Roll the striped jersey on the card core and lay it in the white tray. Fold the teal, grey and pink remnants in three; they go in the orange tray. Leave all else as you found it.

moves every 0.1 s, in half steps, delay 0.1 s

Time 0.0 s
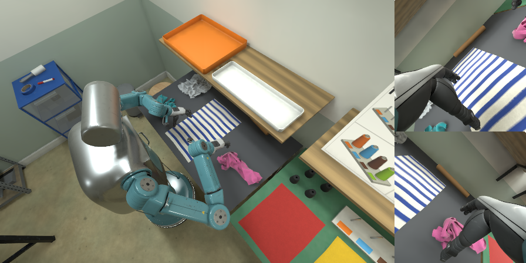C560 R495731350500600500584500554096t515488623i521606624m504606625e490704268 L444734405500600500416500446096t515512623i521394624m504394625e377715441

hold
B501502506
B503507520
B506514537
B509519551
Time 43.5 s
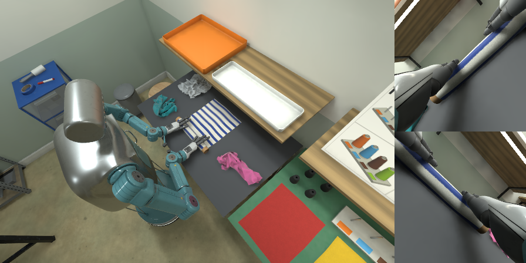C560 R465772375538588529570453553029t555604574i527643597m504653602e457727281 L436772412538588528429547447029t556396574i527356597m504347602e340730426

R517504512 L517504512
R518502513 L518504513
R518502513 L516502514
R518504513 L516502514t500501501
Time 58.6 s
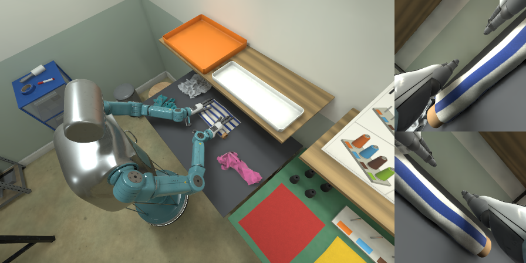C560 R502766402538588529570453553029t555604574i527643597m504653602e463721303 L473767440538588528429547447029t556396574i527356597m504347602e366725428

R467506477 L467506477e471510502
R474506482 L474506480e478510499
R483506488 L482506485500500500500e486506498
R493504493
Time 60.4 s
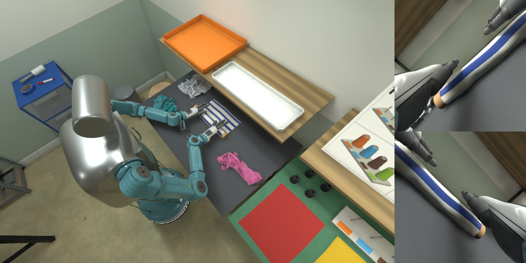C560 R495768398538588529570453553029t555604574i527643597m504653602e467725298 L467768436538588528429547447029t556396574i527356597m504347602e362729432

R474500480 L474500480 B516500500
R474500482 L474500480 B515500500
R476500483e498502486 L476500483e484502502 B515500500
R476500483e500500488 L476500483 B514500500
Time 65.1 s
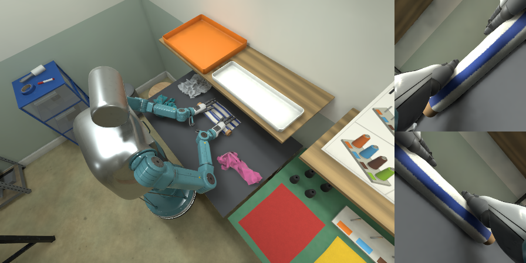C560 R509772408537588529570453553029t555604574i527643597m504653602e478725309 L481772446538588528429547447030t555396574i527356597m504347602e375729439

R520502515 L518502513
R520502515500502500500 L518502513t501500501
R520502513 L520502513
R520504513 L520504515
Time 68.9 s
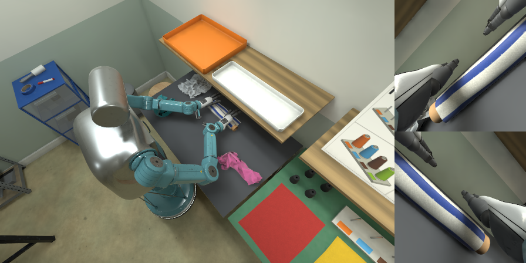C560 R518767414538588528571453553029t556604574i527643597m504653602e480723314 L490766452538588528429547448029t556396574i527356597m504347602e381727439

R472506480 L474506480e480506501
R480506485 L480504485e486502502
R487506490 L485506490
R495504495
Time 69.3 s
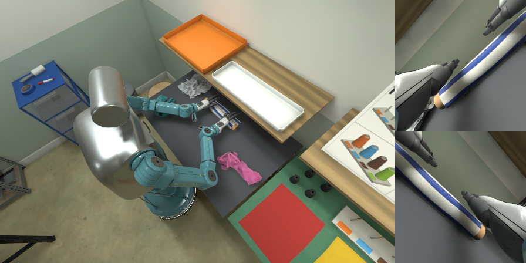C560 R513768410538588528571453553029t556604574i527643597m504653602e479724311 L485767448538588528429547448029t556396574i527356597m504347602e377728439

R498500500
hold
hold
hold
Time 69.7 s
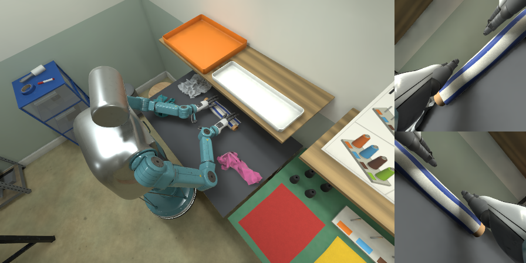C560 R513768410538588528571453553029t556604574i527643597m504653602e479725311 L484768448538588528429547448029t556396574i527356597m504347602e377728439

R500500500
hold
hold
hold
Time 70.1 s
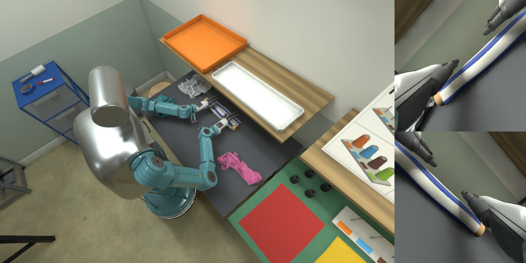C560 R513768410538588528571453553029t556604574i527643597m504653602e479725311 L484768448538588528429547448029t556396574i527356597m504347602e377728439

hold
hold
hold
hold
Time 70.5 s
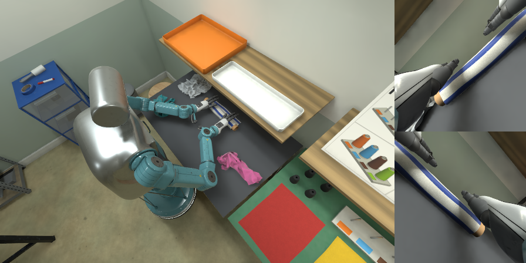C560 R513768410538588528571453553029t556604574i527643597m504653602e479725311 L484768448538588528429547448029t556396574i527356597m504347602e377728439

R500506500 L500504500500498500500
R500510502 L500510500
R500512502 L500512500
R500512500 L500510502
R500508500 L500506502
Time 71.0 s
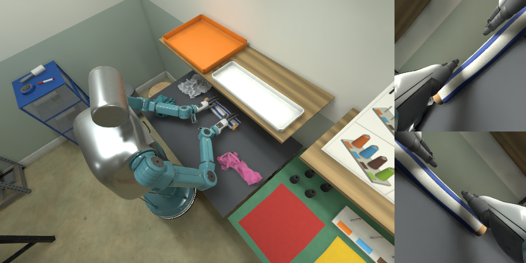C560 R513770410538588528571453553029t556604574i527643597m504653602e478725311 L484770448538588528430547447029t556396574i527356597m504347602e378729438

hold
hold
hold
L500502500
R500502500
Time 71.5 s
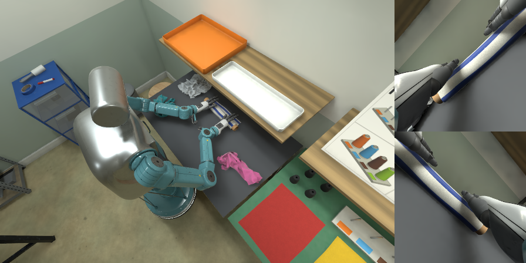C560 R513770410538588528571453553029t556604574i527643597m504653602e478725311 L484770448538588528430547447029t556396574i527356597m504347602e378729438

R500504500 L500502500
R500504500 L500502500
R500504500
L500502498
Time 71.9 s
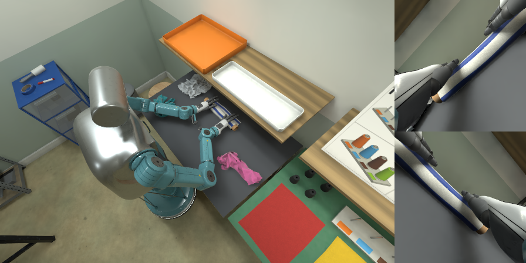C560 R513771410538588528571453553029t556604574i527643597m504653602e477725311 L484771448538588528430547447029t556396574i527356597m504347602e378729438

R502504502 L502502500
R505502505 L505502505
R511502508 L511500510
R515502510 L515500510
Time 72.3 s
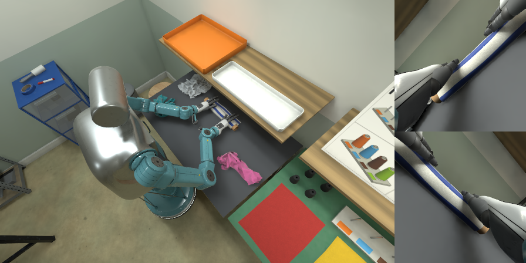C560 R514772411538588528571453553029t556604574i527643597m504653602e477725312 L485771449538588528429547447029t556396574i527356597m504347602e379729438

R518502513 L518502513
R520502513t501499500 L520502513
R520502513 L518502515
R518502513t500499501 L518502515
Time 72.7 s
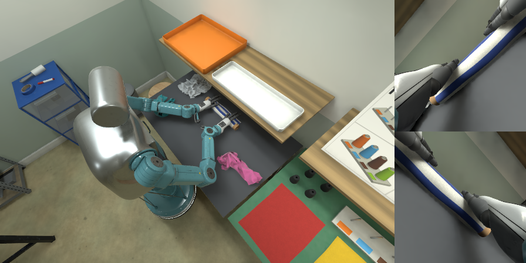C560 R518772414538588528571453553029t556604574i527643597m504653602e478724316 L489771452538588528430547447029t556396574i527356597m504347602e382727437

R518502515 L518502513
R518502515 L518504513
R518504515 L520504513
R518504515 L518504513
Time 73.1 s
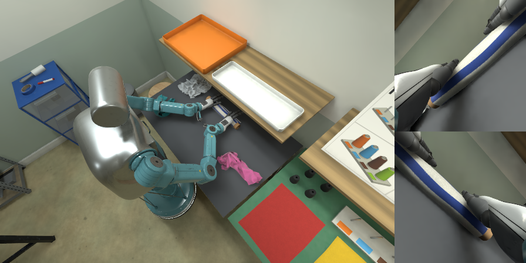C560 R522772417537588529571453553029t555604574i527643597m504653602e478723319 L493772455538588528430547447029t555396574i527356597m504347602e386726437

R518502513 L518502513
R518502513 L518502515
R518502515 L520502515t500501501
R520502515 L520502515t500501501
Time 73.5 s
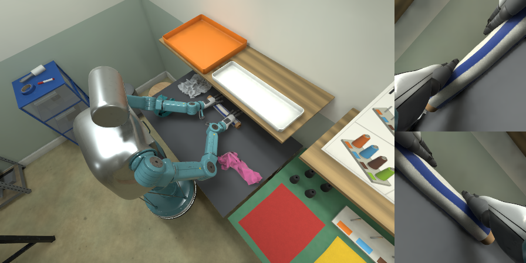C560 R525771420537588529571453553029t555604574i527643597m504653602e479722323 L497772458538588528430547447029t555396574i527356597m504347602e390725436

R520502513 L518502515
R518502513t501499501 L518504513t502501501
R518502513 L518504513
R520502515t501500500 L520504515
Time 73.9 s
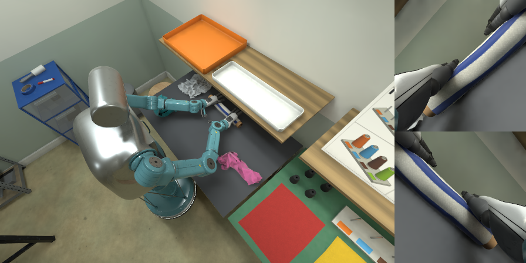C560 R529771423537588529571453553030t555603575i527643597m504653602e479720327 L501771460538588528430547447030t556397575i527356597m504347602e395722436

R520504515 L520504517
R520504513 L518504515
R520502513 L516504514t499500500
R520502513t500500499 L518502515
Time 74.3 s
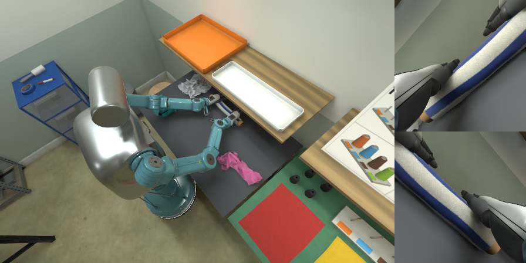C560 R533771426537588528571453553030t556603575i527643597m504653602e479718332 L505771463538588528429547447030t556397575i527356597m504347602e400720434

R520500513 L518502515t499500499
R520502513 L518502515t500500499
R517502512 L517502512
R513502512 L513502508t501500500
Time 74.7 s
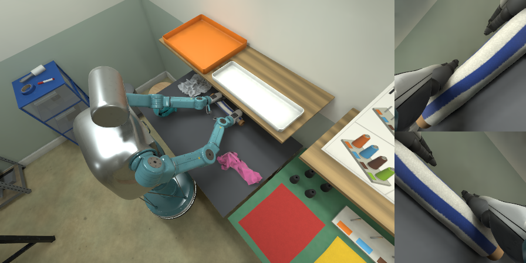C560 R537771428537588528571453553029t556604574i527643597m504653602e478715338 L509771467538588528429547447030t555396574i527356597m504347602e405717433

R507502507t499500500 L509502505
Rt498501500
Rt497501500
Rt496501500 L500500500
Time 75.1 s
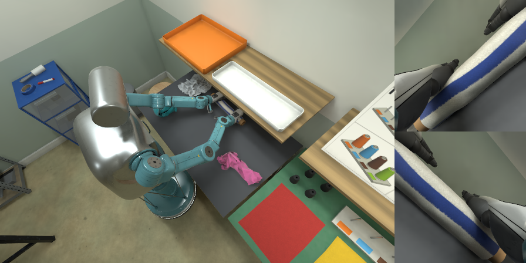C560 R538771429537588528571453553028t553605574i527643597m504653602e478714340 L510771467538588528429547447030t555396574i527356597m504347602e407715432

hold
R500500500t497501501 L500500500
R502492500t500500501 L500492500
R502484500 L500484500
R500476500500502500500t502499500 L500476500
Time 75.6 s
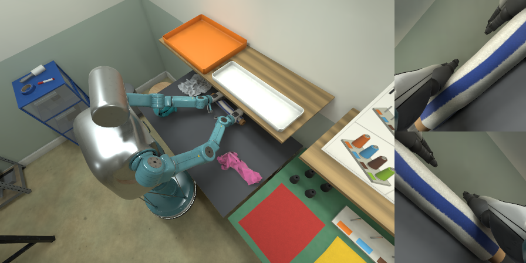C560 R538770429537588528571453553028t551605575i527643597m504653602e478714339 L510770467538588528429547447030t555396574i527356597m504347602e406716433

R496470499t504499500 L498472500500500502500
R493470495498500502500t504499500 L493470495497500504500
R487470488497500504500 L485470490497500504500
R476472483497500504500 L476474483497500504500
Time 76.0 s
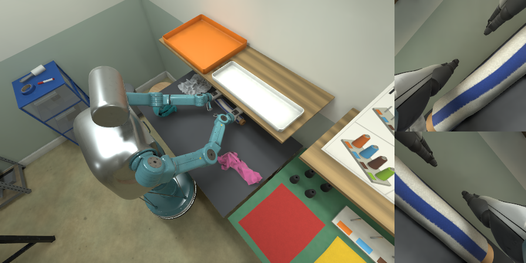C560 R537764428536589527572455553029t555604575i527643597m504653602e481714334 L509764466536589527429545446030t555396574i527356597m504347602e402716437

R466476479497500504500 L469476478497500504500
R463484475496500503500 L465480475497502504500
R465486475496500503500e511506463 L463488473497500506500
R469492478497500504500e508504469 L469492478497500504500e472508514
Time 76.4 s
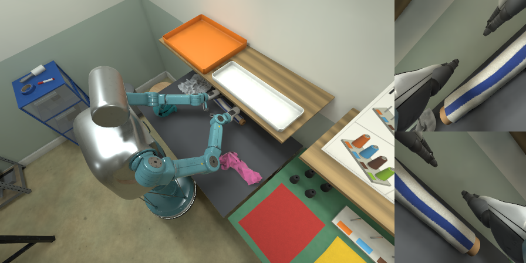C560 R529759423534591525573458554029t555604575i527643597m504653602e483717326 L501759461533591526427542446030t555396574i527356597m504347602e394720440

R476496483 L476496483498500502500
R487500490500500502500 L487498492
hold
R500500500
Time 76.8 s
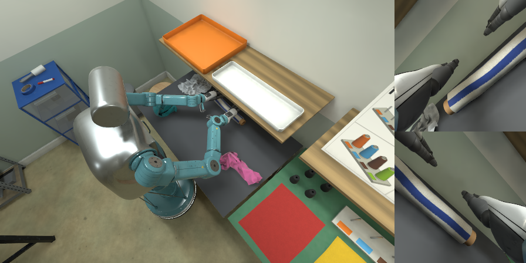C560 R526759420533591524573459554029t555604575i527643597m504653602e484717322 L498759458533591525427541445030t555396574i527356597m504347602e391721442

hold
hold
R500496502498500502500 L490492501498500502500
R499490504 L477484503497498504500
R497484508497500504500 L463476507497496506500
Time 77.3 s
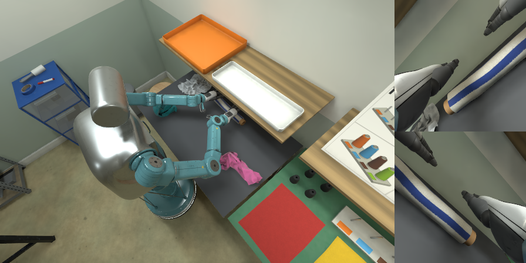C560 R526758421533592523574460555029t555604575i527643597m504653602e484717323 L497758458532592524427540445030t555396574i527356597m504347602e389721443

R497480510497500506500 L453468508495496507500
R496476512497498506500 L444462511493494509500
R496476514495500505500 L436460510493494509500
R494480515495500505500 L432462507493494509500
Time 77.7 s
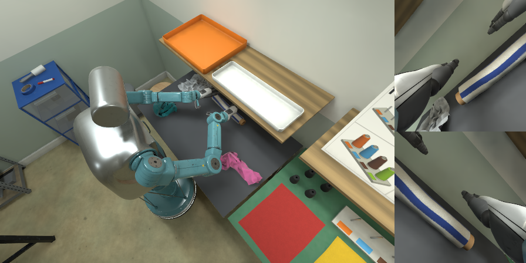C560 R525754423529593522575464556029t555604575i527643597m504653602e485714326 L486751460526594521427534441030t555396574i527356597m504347602e381720448

R492482517495500507500 L433464505492494511500e460486531
R489486519495500507500 L433464505492494511500e463484531
R491488521495500505500 L433466503490494511500e462484527
R489492523497500506500 L429470503490494511500
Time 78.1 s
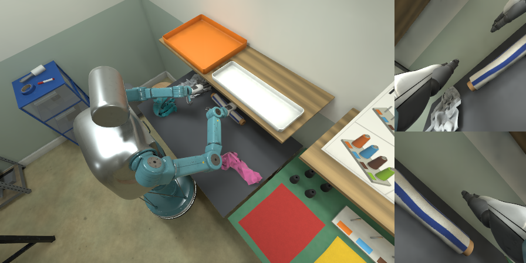C560 R523751426525595518576469557029t555604575i527643597m504653602e485712331 L471743460520597517428526436030t555396574i527356597m504347602e373717454

R487490524497500506500 L429470503490494513500
R484492526497500506500 L429472501488494513500
R484494530496500503500 L430472499488494513500
R482494532496500503500 L428474498488494513500
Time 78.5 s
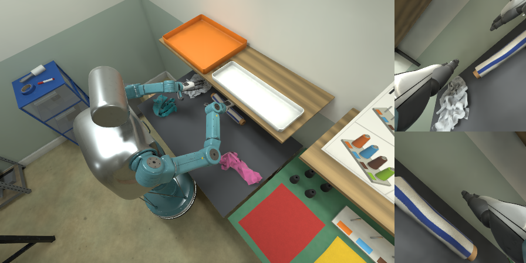C560 R520749431521597516578474558029t555604575i527643597m504653602e483710337 L456737460512599510429515432030t555396574i527356597m504347602e364714458

R481494534497500504500 L426476496488494513500
R481496534497500506500 L432480497490496513500
R482498532 L440484496490496511500e465478518
R487498524498500502500 L452486498493496507500
